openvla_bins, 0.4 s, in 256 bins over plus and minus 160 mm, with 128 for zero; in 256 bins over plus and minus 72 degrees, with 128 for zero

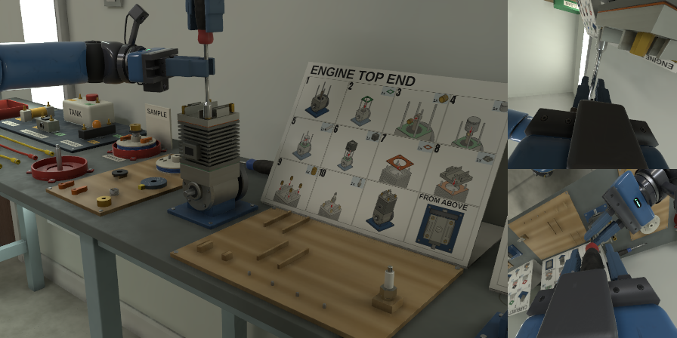R -81 -241 943, 0 95 32, -58 -26 77, 48. L -84 -173 966, 94 10 -33, 35 -30 89, 16. Base. Camera 415, 0 -95 -31

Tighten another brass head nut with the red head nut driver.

128 129 128 128 105 120 22 128 128 128 128 128 128 43 128 128 128
